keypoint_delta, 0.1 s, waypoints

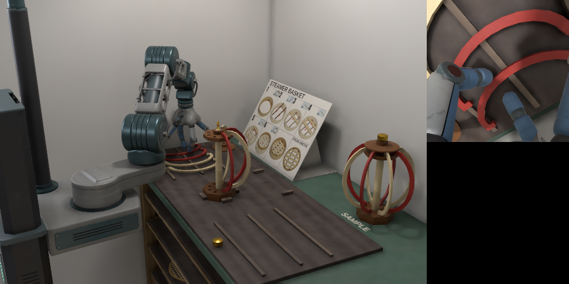R -115 702 1868, 0 100 -1, -50 0 87, 27, tips 0 -23 157, 124 0 138, 0 23 157, -124 0 138. Base. Camera 753, -1 35 94, 100 2 0

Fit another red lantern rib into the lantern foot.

R501517499502499497497499504t500499500i500500500m500500500r500500500 B500500500
